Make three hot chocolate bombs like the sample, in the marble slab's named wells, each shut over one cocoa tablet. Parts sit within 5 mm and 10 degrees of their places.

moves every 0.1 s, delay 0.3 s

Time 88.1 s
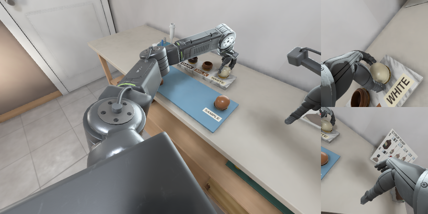C550 R587558300500600500588500548081t513490603i518589604m503590605r489590602l476588586e581495216 L587594398500600500414500448066t512500604i520421606m505422605r491465550l482465545e498561358

L435488491500504500500l500500502
L430494490500504500500r500500502
L429497490500504500500
L429499490499504501500r500499501l500500501
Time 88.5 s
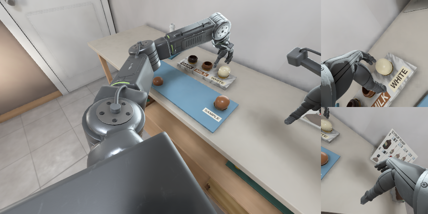C550 R587558300500600500588500548081t513490603i518589604m503590605r489590602l476588586e581495216 L576585397500600500414500450070t512502604i520420606m505419605r491467553l482467548e487557360

L429499490499504501500
L429499490499504501500
L429499490499504501500
L429499490499504500500e443476465
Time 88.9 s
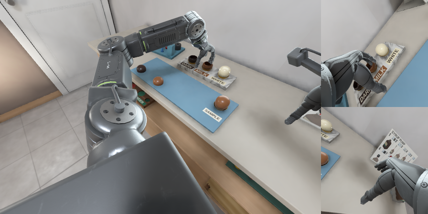C550 R587558300500600500588500548081t513490603i518589604m503590605r489590602l476588586e581495216 L553584394501600501411501454070t512502604i520420606m505419605r491467555l482467550e463553357

L429501490499504500500
L430503491500503500500
L434511492500503501500
L441519492500503501500
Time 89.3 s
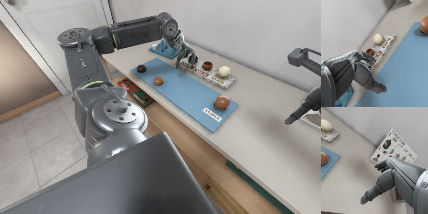C550 R587558300500600500588500548081t513490603i518589604m503590605r489590602l476588586e581495216 L529584391500600501409500458070t512502604i520420606m505419605r491466555l482467550e442544347

L457526494499503500500
L473529496
L487521498
L495511498500501501500
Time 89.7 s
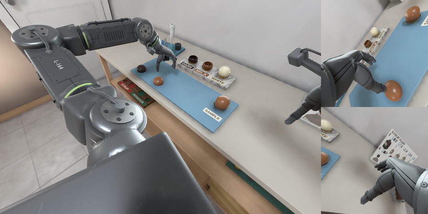C550 R587558300500600500588500548081t513490603i518589604m503590605r489590602l476588586e581495216 L507587388500600501408500461070t512502604i520420606m505419605r491466555l482467550e427538334

hold
hold
hold
hold
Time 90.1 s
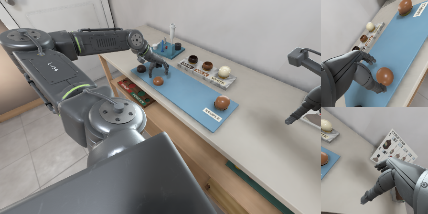C550 R587558300500600500588500548081t513490603i518589604m503590605r489590602l476588586e581495216 L501595387500600500407500463070t512502604i520420606m505419605r491466555l482467550e424539331

L500508499
L500517499
L499522499
L499522499
L499517499
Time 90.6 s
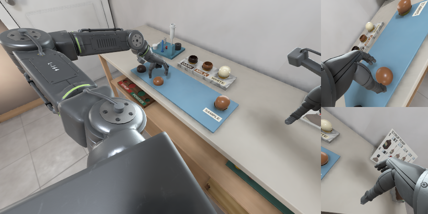C550 R587558300500600500588500548081t513490603i518589604m503590605r489590602l476588586e581495216 L501595387500600500407500464070t512502604i520420606m505419605r491466555l482467550e425539331

L500513499
hold
hold
hold
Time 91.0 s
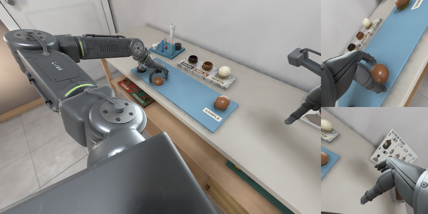C550 R587558300500600500588500548081t513490603i518589604m503590605r489590602l476588586e581495216 L500603387500600500407500464070t512502604i520420606m505419605r491466555l482467550e425540332

Lt500496500i500501499m500504500
Lt500490500i500507499m500509500
Lt500494501i500511500m500512501
Lt500494500i500506500m500506500
Lt500495500i500505500m500505500
